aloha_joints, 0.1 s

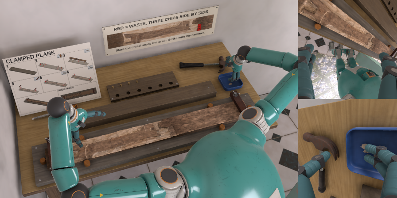R joints 91 119 -76 109 90 -53 -140, 481 -539 17, 35 -13 -93, -87 31 -38, 68, tips 0 -43 143, 12 42 144, -12 42 144. L joints 120 101 -56 94 -49 104 -46, 448 330 261, 2 -42 -91, 14 -90 42, 126, tips 0 75 145, 12 -74 147, -12 -75 147. Torso joints 336. Base. Camera -308 624 1376, 51 -39 -77, -61 -80 0
[2.091, 1.767, -0.981, 1.644, -0.858, 1.809, -0.800, 1.00, 0.000, 0.075, 0.145, 0.012, -0.074, 0.147, -0.012, -0.075, 0.147, 1.584, 2.068, -1.333, 1.909, 1.576, -0.925, -2.447, 0.54, 0.000, -0.043, 0.143, 0.012, 0.042, 0.144, -0.012, 0.042, 0.144, 0.336, 0.000, 0.000, 0.000]

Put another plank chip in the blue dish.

[2.091, 1.767, -0.981, 1.644, -0.858, 1.809, -0.800, 1.00, 0.000, 0.076, 0.145, 0.012, -0.074, 0.147, -0.012, -0.075, 0.147, 1.579, 2.065, -1.337, 1.909, 1.571, -0.917, -2.444, 0.54, 0.000, -0.043, 0.143, 0.012, 0.043, 0.145, -0.012, 0.041, 0.144, 0.336, 0.000, 0.000, 0.000]
